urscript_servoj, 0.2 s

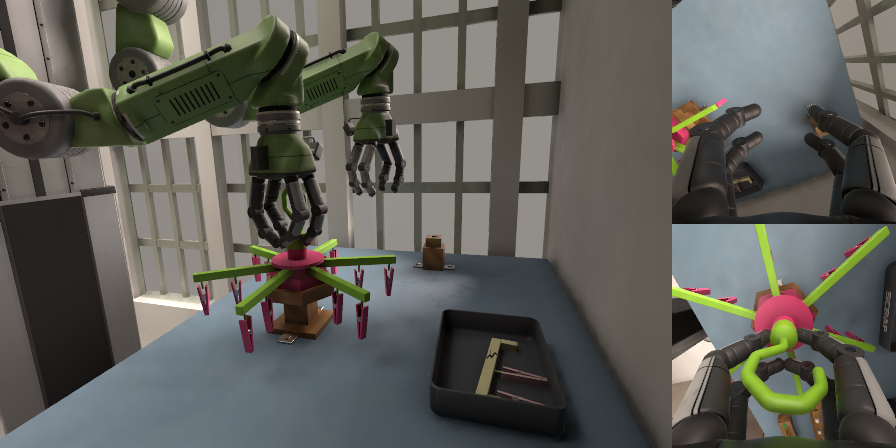R joints -41 25 12 73 124 142 162, 461 131 147, 0 0 -100, 100 5 0, 23, tips 18 -19 147, 18 20 147, -18 7 142, -18 -7 142. L joints 33 -11 69 51 55 -142 -82, 443 430 184, 0 -1 -100, 25 97 0, 52, tips 19 34 147, 18 -34 147, -18 -34 147, -18 34 146. Torso joints 802. Base. Camera 837 -264 283, -57 79 -21, 81 58 -5
servoj([-0.7149, 0.4444, 0.2042, 1.2769, 2.1616, 2.4870, 2.8343]) # right
rq_move(208) # right
set_thumb([0.018, -0.019, 0.147]) # right
set_index([0.018, 0.020, 0.147]) # right
set_middle([-0.018, 0.007, 0.142]) # right
set_ring([-0.018, -0.007, 0.142]) # right
servoj([0.5729, -0.1883, 1.2053, 0.8980, 0.9681, -2.4721, -1.4308]) # left
rq_move(150) # left
set_thumb([0.019, 0.034, 0.147]) # left
set_index([0.018, -0.034, 0.147]) # left
set_middle([-0.018, -0.034, 0.147]) # left
set_ring([-0.018, 0.034, 0.146]) # left
set_torso([0.802])
set_base([0.000, 0.000, 0.0000])

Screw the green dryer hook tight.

servoj([-0.7134, 0.4440, 0.2111, 1.2694, 2.1616, 2.4870, 2.7792]) # right
rq_move(210) # right
set_thumb([0.018, -0.020, 0.147]) # right
servoj([0.5728, -0.1892, 1.2060, 0.8985, 0.9683, -2.4725, -1.4304]) # left
rq_move(149) # left
set_middle([-0.018, -0.034, 0.146]) # left
